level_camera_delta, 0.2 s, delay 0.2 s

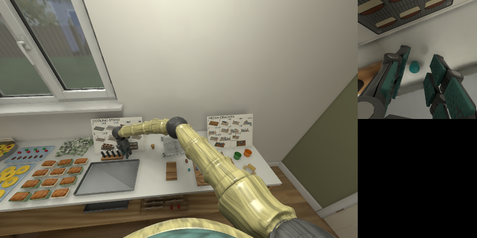R -427 811 621, 0 100 -1, 85 0 -53, 33. Base. Camera 862, 0 60 80, 100 0 0

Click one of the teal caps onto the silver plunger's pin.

R499529500500499500492 B500500500
